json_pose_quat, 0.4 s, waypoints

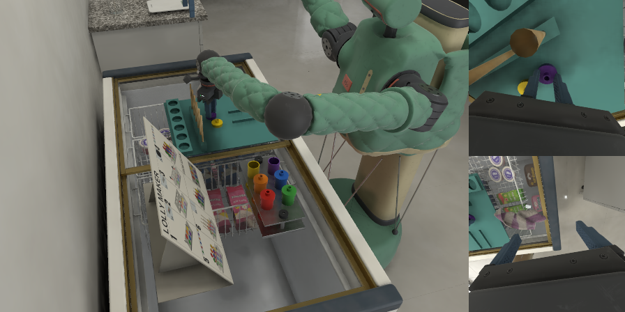R 631 -555 273, 0 0 -100, 0 -100 0, 110. L 660 -159 29, 0 0 -100, -70 -72 0, 28. Base. Camera 967 1026 906, -24 -70 -67, -95 32 0
{"right": {"position": [0.631, -0.555, 0.273], "rotation": [0.001, -1.000, 0.000, 0.001], "gripper": 0.110}, "left": {"position": [0.660, -0.159, 0.029], "rotation": [0.000, -0.926, 0.377, -0.002], "gripper": 0.028}, "base": [0.000, 0.000, 0.000]}

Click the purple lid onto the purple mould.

{"left": {"position": [0.660, -0.158, 0.029], "gripper": 0.000}}
